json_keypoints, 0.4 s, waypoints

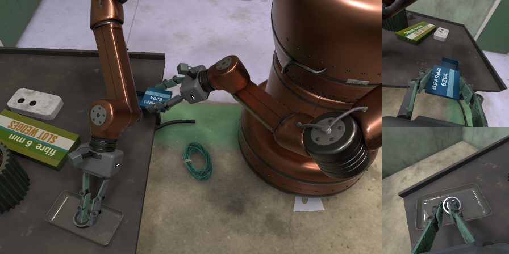R 754 -410 34, 68 8 -73, 13 -99 0, 16. L 355 -446 74, 19 -80 -57, -97 -23 1, 80. Camera 951 -13 861, -54 -29 -79, -47 88 0
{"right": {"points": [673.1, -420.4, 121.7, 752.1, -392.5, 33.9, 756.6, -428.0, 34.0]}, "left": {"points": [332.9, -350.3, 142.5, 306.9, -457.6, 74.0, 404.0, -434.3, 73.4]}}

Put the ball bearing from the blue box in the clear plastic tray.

{"right": {"points": [673.1, -420.9, 119.6, 750.8, -384.8, 31.8, 757.5, -435.1, 31.7]}, "left": {"points": [332.8, -350.0, 142.9, 308.3, -457.0, 74.4, 402.6, -434.4, 73.9]}}
